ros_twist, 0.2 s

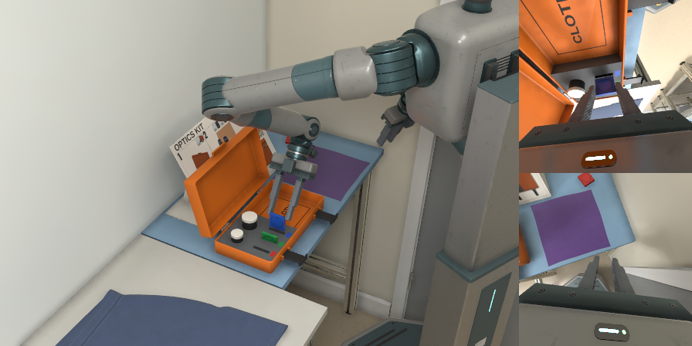R 401 -116 144, 42 0 -91, 0 -100 0, 30. L 326 356 97, -27 52 -81, -90 -44 2, 49. Base. Camera -927 1266 1337, 68 -45 -58, -56 -83 0

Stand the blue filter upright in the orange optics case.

right_twist: {linear: {x: 0.000, y: 0.000, z: 0.000}, angular: {x: 0.00, y: 0.00, z: 0.00}}
right_gripper: {position: 0.030}
left_twist: {linear: {x: 0.001, y: 0.001, z: -0.043}, angular: {x: 0.00, y: 0.02, z: 0.00}}
left_gripper: {position: 0.039}
cmd_vel: {linear: {x: 0.000, y: 0.000}, angular: {z: 0.00}}
